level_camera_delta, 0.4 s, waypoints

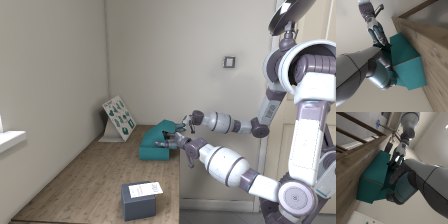R 6 441 1384, -98 11 -15, 14 -12 -98, 36, tips 22 26 153, 30 78 154, 6 86 154. L -45 448 1178, -97 10 22, -21 13 -97, 10, tips 21 -36 153, 29 -56 153, 6 -78 153. Base. Camera 1333, 0 24 97, 100 -1 0

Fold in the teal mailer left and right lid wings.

R548473528483523476516t500494500i500515501m499507500 L500501501500500499490t504492498i500504499m500499500 B500500500
